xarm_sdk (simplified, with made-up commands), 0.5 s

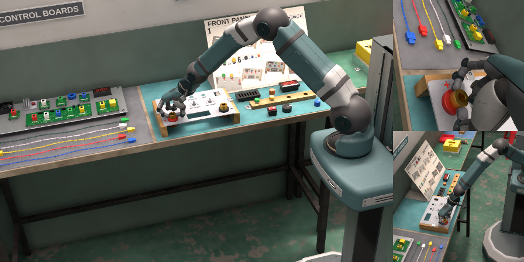R 490 -480 57, 0 0 -100, 65 -76 0, 4, tips 5 34 107, 29 62 107, 6 44 70. Base. Camera 742 1171 1117, -16 -81 -56, -97 24 -6
arm.set_servo_cartesian([489.8, -480.3, 56.8, -179.9, -0.1, 40.3])
arm.set_gripper_position(34)
arm.move_thumb(5.4, 34.3, 106.6)
arm.move_index(29.4, 62.3, 107.4)
arm.move_middle(6.1, 44.0, 69.6)
base.move(0.0, 0.0, 0.0)

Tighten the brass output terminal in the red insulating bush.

arm.set_servo_cartesian([490.3, -480.7, 56.7, -179.9, -0.3, 40.3])
arm.set_gripper_position(0)
arm.move_thumb(17.2, 41.3, 102.3)
arm.move_index(22.9, 55.2, 103.9)
arm.move_middle(6.1, 44.0, 68.9)
